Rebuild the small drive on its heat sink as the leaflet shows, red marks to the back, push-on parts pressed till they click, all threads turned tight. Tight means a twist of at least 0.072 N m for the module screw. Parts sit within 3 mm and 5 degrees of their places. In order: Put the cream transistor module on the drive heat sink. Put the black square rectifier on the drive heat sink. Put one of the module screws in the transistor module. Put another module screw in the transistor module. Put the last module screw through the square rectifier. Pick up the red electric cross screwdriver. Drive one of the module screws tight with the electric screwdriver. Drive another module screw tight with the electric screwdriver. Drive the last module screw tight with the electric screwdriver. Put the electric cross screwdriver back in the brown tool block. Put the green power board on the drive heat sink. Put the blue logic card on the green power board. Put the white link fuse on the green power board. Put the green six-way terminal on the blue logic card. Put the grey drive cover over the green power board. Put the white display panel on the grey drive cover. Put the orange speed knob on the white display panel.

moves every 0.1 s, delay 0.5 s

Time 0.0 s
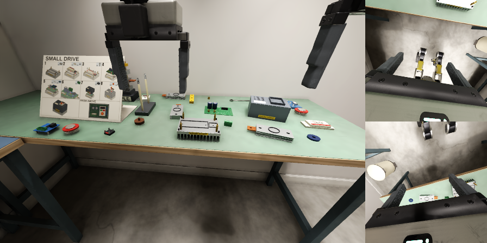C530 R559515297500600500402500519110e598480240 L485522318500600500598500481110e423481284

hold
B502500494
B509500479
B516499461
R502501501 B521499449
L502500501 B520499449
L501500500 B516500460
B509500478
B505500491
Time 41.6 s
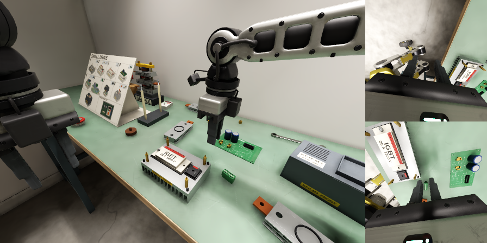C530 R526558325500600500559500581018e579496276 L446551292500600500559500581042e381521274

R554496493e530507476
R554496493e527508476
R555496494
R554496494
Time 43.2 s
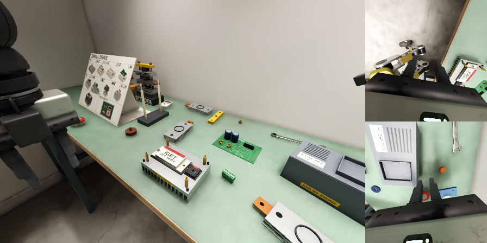C530 R619556313500600500558500581018e621511242 L446551292500600500559500581042e381521274

R531517496e503513504
R520517497
R510515499
R503511500
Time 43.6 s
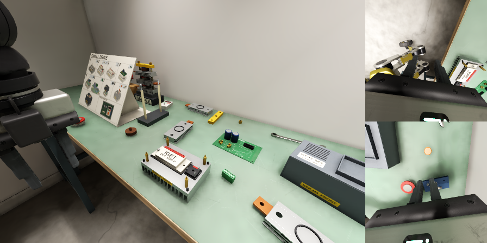C530 R640563311500600500558500581018e622515241 L446550292500600500559500581042e381521274

R500506500
hold
hold
hold
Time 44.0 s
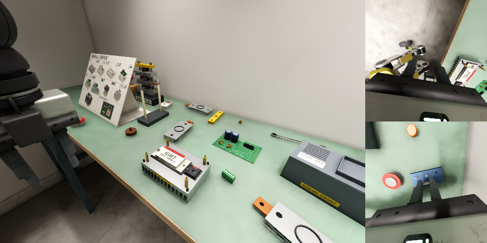C530 R650571309500600500558500582018e623520243 L446551292500600500559500581042e381521274

R499505501
R499510501
R499513500
R499512500
R500510500
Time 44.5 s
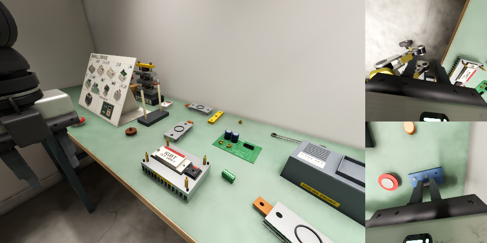C530 R650572309500600500558500581018e623520242 L446551292500600500559500581042e381521274

R500507500
hold
R500501500
R500500500500500500482
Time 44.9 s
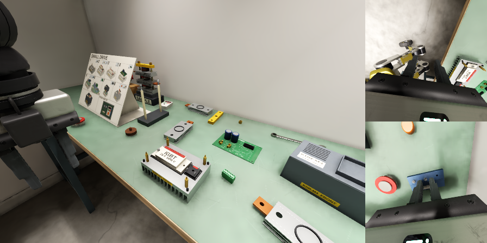C530 R650577310500600500558500581018e624522242 L446551292500600500559500581042e381521274

hold
hold
hold
hold
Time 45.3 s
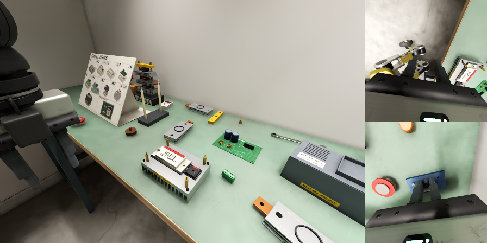C530 R650579310500600500558500581018e624523242 L446551292500600500559500581042e381521274

hold
R500491500
R499481500
R494471500
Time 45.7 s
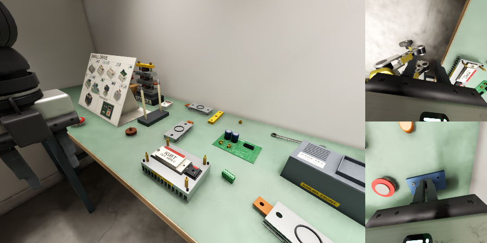C530 R650579310500600500558500581008e624523242 L446551292500600500559500581042e381521274

R487467501
R472468502
R459472502
R452475501e498487495
R451476502e496486498
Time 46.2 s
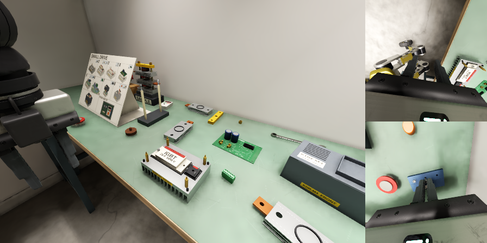C530 R649572309500600500558500581008e624521242 L446551292500600500559500581042e381521274

R450479502e495487501
R449483502
R448487502
R446490503
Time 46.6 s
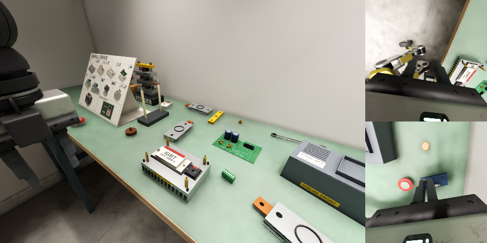C530 R633559310501600500558499581008e623516239 L446551292500600500559500581042e381521274

R446495502
R446499502e490488513
R446503502500501501500e488487515
R446504503e486488517
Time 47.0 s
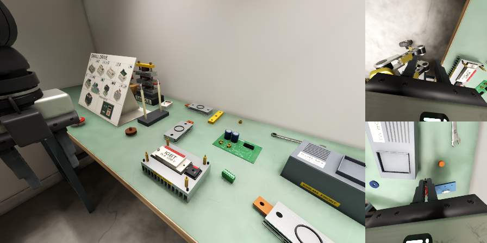C530 R612551311501600500558499581008e621510241 L446550292500600500559500581042e381520274

R446505503e484489520
R446505502e482489522
R446505502e479489523
R446504503e476489524
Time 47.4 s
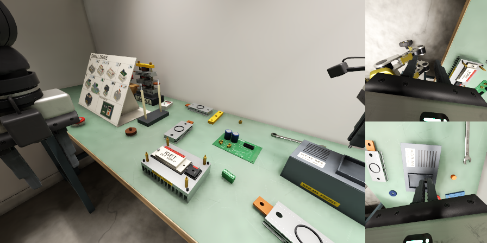C530 R589551312501600500559500581008e616506246 L446551292500600500559500581042e381521274

R446504502e473489524
R446505502e471490524
R446505502e468492524
R446505503e465493524
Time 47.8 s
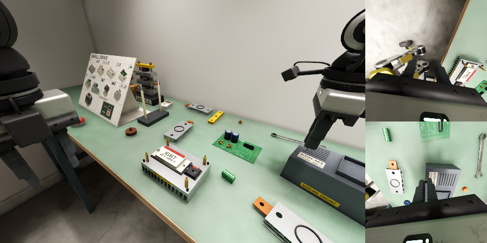C530 R565553313501600500559500581008e609501255 L446551292500600500559500581042e381521274

R446505503e463494523
R446505502e461496521
R446505502500501501500e459498519
R447504502
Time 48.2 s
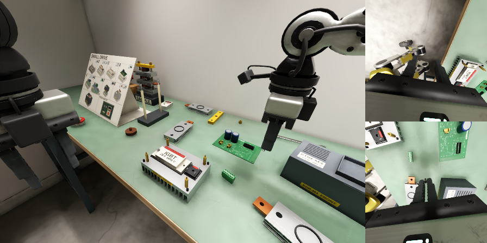C530 R542555314501600500559500581008e596496266 L446551292500600500559500581042e381521274

R451506502
R458509502
R474516502
R489521501
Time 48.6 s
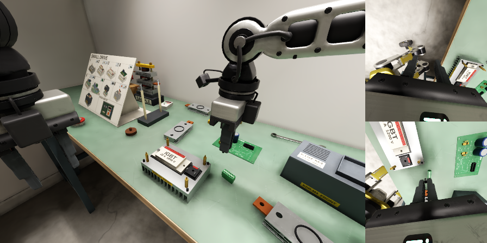C530 R519557315500600500559500581008e579494275 L446551292500600500559500581042e381521274

R498519500
R500513500
R500507500
hold
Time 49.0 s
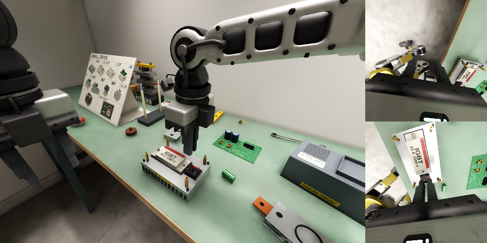C530 R502561316500600500559500580008e564496281 L446551292500600500559500581042e381520274

hold
hold
R501501500502500499500
R501503500503500498500
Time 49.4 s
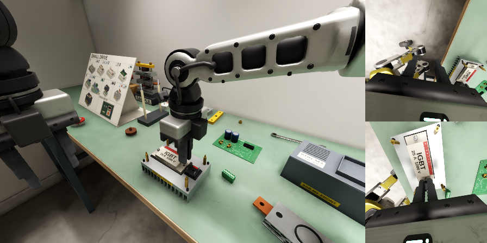C530 R501567316500600500559500580008e564499282 L446551292500600500559500581042e381521274

R500505500
R500506500
hold
hold
hold
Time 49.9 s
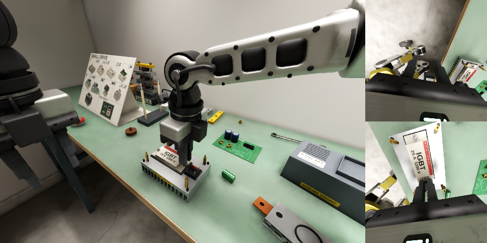C530 R501568316501600502560498580008e564498282 L446551292500600500559500581042e381521274

R500503500
R500506500
hold
hold
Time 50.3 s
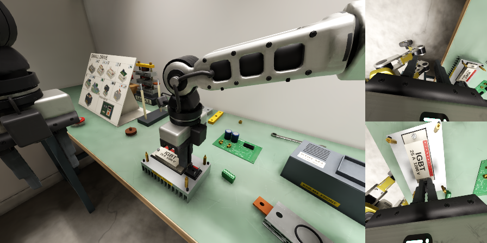C530 R501569316501600503559497580008e563499282 L446551292500600500559500581042e381521274

hold
R500500500500500500510
hold
hold
hold
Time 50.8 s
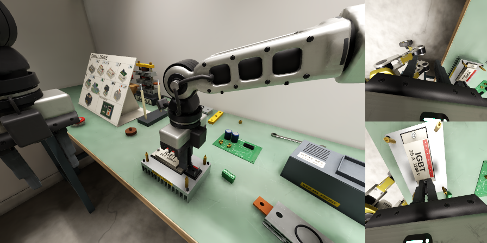C530 R501571316501600503559497580008e563499283 L446551292500600500559500581042e381521274

hold
hold
R500491500
R502481500
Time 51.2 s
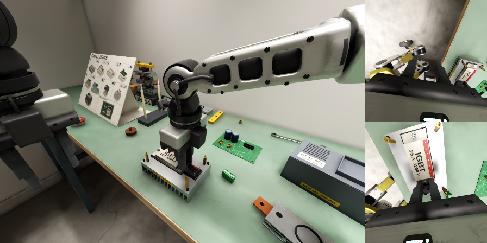C530 R501571316501600503559497580018e563499283 L446551292500600500559500581042e381521274

R512476499500503500500
R525478498500507500500e520486487
R540484497500510500500e532487483
R549491496500512500500e540492481
R553495495500513500500e542496480
R554495495499514500500e541498478
